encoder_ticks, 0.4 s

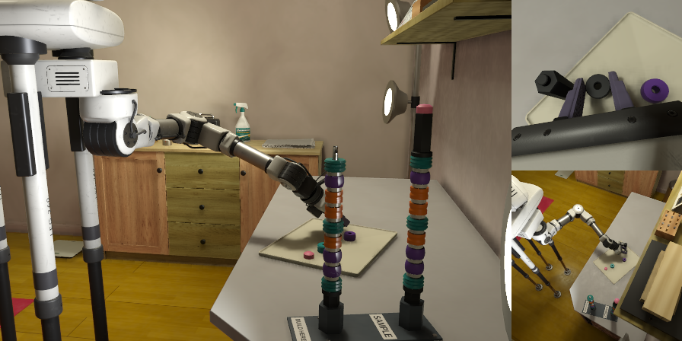R joints -71 88 110 102 147 51 -80, 848 237 43, 69 27 -67, 37 -93 0, 36. Torso joints 671. Base. Camera 583 -1172 499, 0 98 -21, 100 -1 -1
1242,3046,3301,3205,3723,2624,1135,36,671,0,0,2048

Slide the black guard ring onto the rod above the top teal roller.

1217,3144,3249,3311,3618,2612,1194,26,671,0,0,2048
